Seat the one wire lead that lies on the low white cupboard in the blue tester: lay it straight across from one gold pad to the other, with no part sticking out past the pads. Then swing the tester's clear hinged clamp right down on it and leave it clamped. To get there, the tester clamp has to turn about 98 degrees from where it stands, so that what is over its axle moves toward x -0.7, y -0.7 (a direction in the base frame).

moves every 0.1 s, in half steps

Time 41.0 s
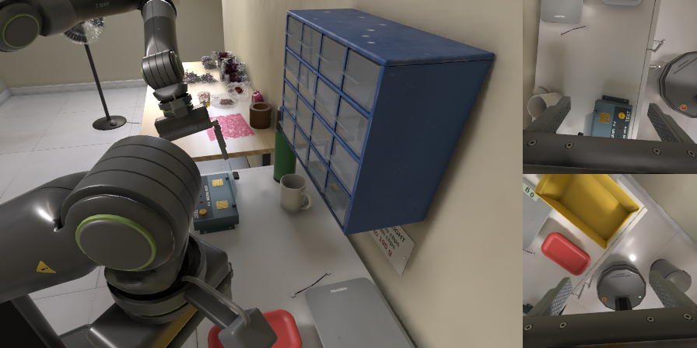C535 R480589287500600500448500415110e411561289 L465603397528595484407522472110e428521469

R496498499 L496498501500500500460
L488498485492504504460
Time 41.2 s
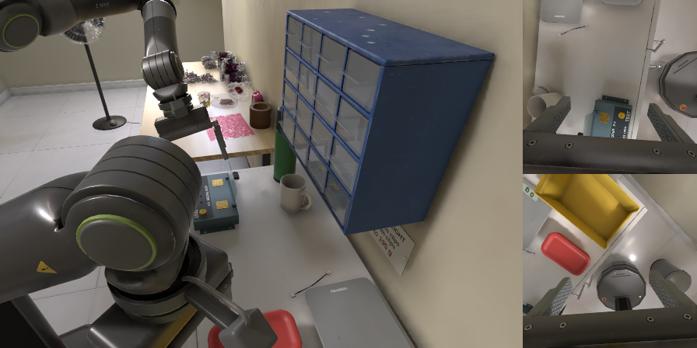C535 R480589287500600500448500415110e411561289 L464603397527595484407522472110e428521469

L474502461480510508460
L461498435464516511500
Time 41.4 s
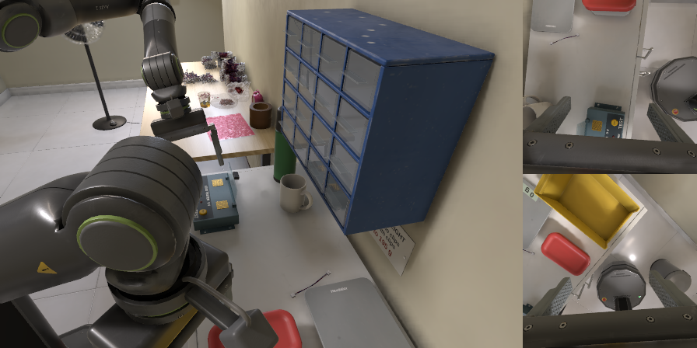C535 R480589287500600500448500415110e412561289 L461604391522594473405515475102e427523469

L453490411451522512500
L458476398442522507460
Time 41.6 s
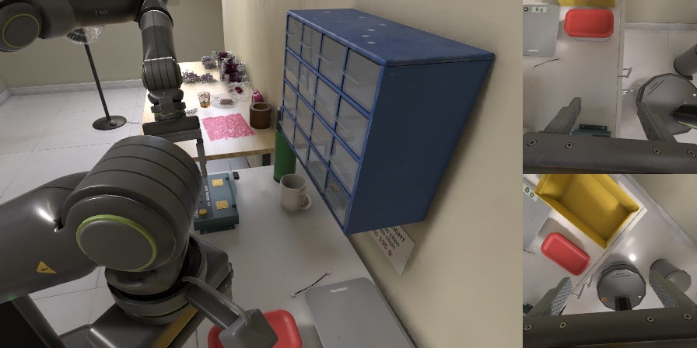C535 R480589287500600500448500415110e412561289 L456603381515587453402507481073e424528471

L469460396436516501460
L487448406436510494464
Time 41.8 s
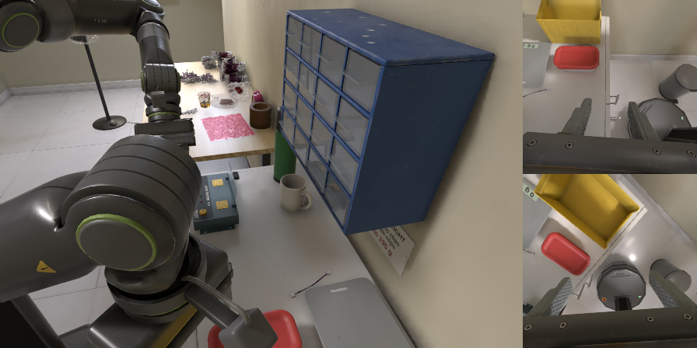C535 R480589287500600500448500414110e412561289 L454598370512573433401503485044e420537471

L504436417436504488500
L523428430438496482500
